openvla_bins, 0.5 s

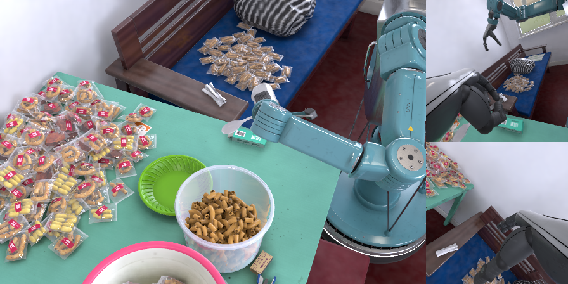R 91 -454 1464, -1 66 75, -93 -29 25, 96, tips 15 -12 123, 21 106 124, 4 106 125. L 144 -78 1241, 25 30 92, 34 86 -38, 0, tips 17 -36 106, 19 -55 108, 6 -43 70. Camera 1085, 1 -66 -75

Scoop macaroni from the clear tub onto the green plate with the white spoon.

128 128 128 128 128 128 255 128 128 128 128 128 128 128 128 128 107 107 99 146 107 59 1 128 128 128 128 128 128 128 128 128
